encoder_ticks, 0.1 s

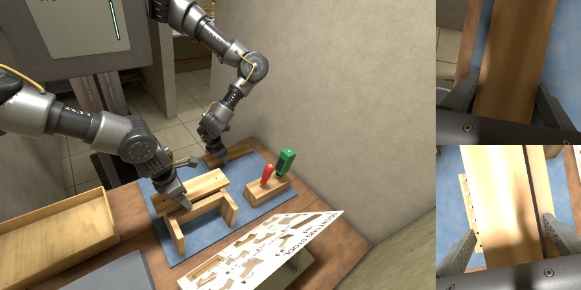R joints 85 -4 -123 79 -37 2 -91, 506 79 157, 2 34 -94, 100 -7 0, 91. L joints 66 32 -127 102 -68 -38 73, 350 372 29, 3 39 -92, 100 -9 0, 74. Torso joints 914. Base. Camera 850 -86 723, -56 48 -68, 58 81 9
3015,2006,651,2942,1626,2068,1007,91,2800,2417,598,3203,1279,1611,2874,74,914,0,0,2048

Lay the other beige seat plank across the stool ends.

3027,2013,657,2959,1620,2067,1014,91,2810,2422,600,3222,1263,1612,2889,65,915,0,0,2048
